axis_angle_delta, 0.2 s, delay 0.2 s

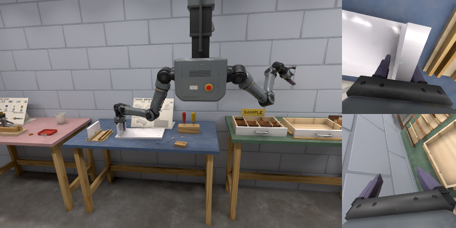R 494 -759 454, 37 -75 -55, -79 6 -61, 94. L 221 716 53, 0 0 -100, -8 100 0, 46. Base. Camera -1341 -42 748, 93 17 -32, 17 -98 -4

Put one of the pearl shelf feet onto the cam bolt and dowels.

right position: 0.0 0.0 -0.1
left position: 0.0 -0.1 1.8; rotation: -0.13 0.98 -0.12 0.3; gripper: 4.6
base: 0.0 0.0 0.0
